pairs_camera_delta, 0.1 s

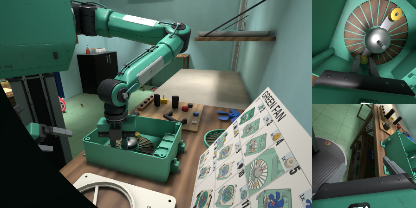R -357 137 637, 53 29 80, 78 -53 -33, 110. L -119 161 575, 1 93 37, 100 -1 2, 22. Base. Camera 1153, -1 -93 -37

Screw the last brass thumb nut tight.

R: position x=+0 y=+0 z=+0 | L: position x=+0 y=+0 z=-1 rotation rx=+0.0 ry=+0.5 rz=+0.3 grip=-22 | base forward=+0 left=+0 turn_left=+0.0
